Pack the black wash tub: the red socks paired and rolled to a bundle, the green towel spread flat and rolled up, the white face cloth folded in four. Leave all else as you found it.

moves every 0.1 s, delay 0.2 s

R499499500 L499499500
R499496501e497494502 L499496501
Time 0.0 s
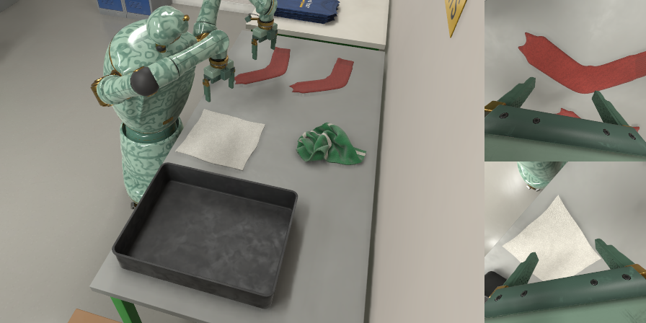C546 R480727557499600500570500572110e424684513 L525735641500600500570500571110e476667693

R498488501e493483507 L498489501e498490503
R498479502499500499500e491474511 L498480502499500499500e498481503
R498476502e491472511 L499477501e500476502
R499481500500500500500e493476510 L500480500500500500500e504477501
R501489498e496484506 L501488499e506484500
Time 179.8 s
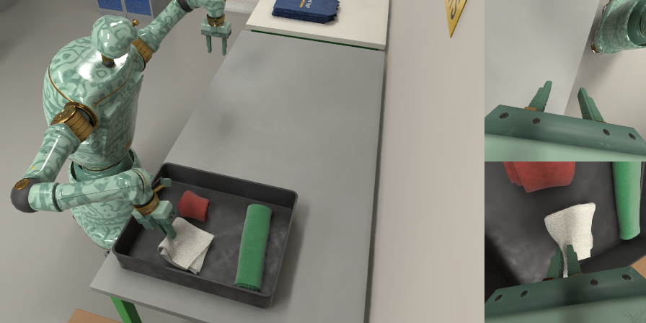C546 R450748409536593488588463472008e359708414 L475715609500600500404500527051e439687666

R492514503502500508500
R495508502
R497503501501500502500
R498501500
hold
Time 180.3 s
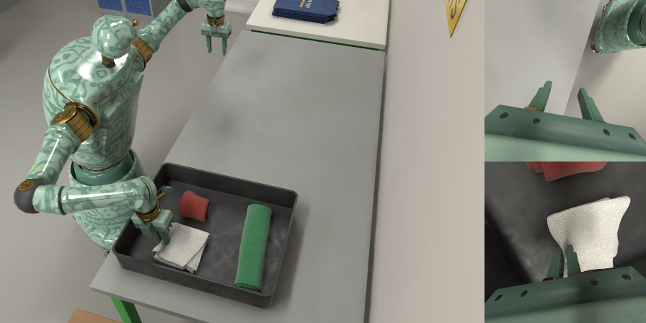C546 R444757411521598493593478470008e360709414 L475715609500600500404500527051e439687666

hold
hold
R499500500500500501510
R498499501500500501515
R498498501500500501500
R497495502501501502512
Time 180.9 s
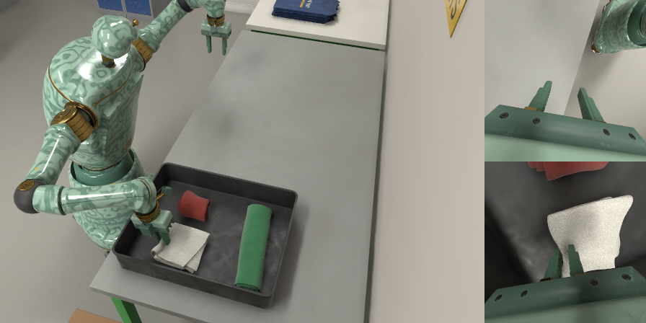C546 R444758411520598493593479470018e360709414 L475715609500600500404500527051e439687666

R494486502501501504500
R492475503502500505509e504488500
R492462503502500506500
R494453502502500507510
R499449501502500507500
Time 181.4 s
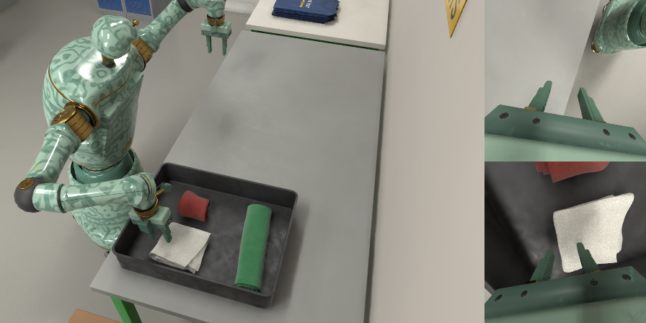C546 R442752412515599495594484469044e361707415 L475715609500600500404500527051e439687666

R504448499502500506510
R506448499502500505500
R506450499501500505506
R505458499501500504500
R504468499500501503500
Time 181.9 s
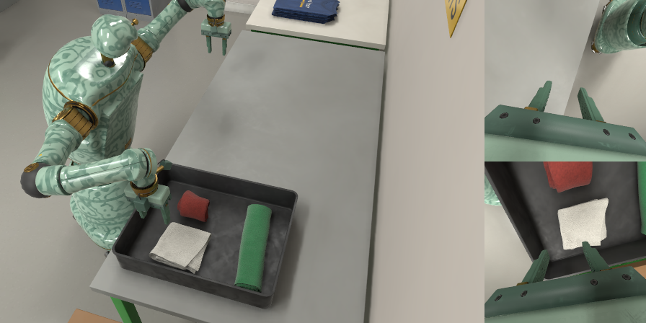C546 R441726412504600499595496469064e370694418 L475715609500600500404500527051e439687666

R501482499
hold
hold
R500500500
hold
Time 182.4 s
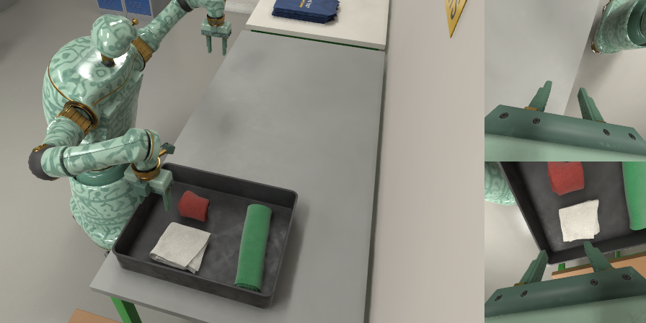C546 R443712412500600500595500469070e377684422 L475715609500600500404500527051e439687666

hold
hold
hold
hold
hold
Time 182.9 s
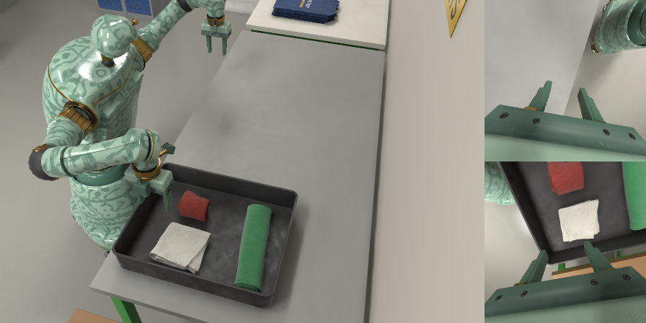C546 R443712412500600500595500469070e377684422 L475715609500600500404500527051e439687666

hold
hold
hold
hold
hold
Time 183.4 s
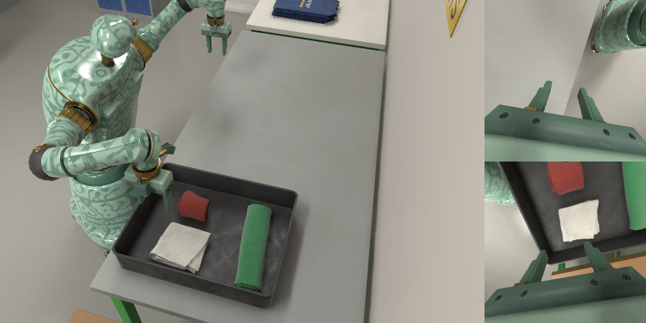C546 R443712412500600500595500469070e377684422 L475715609500600500404500527051e439687666

done
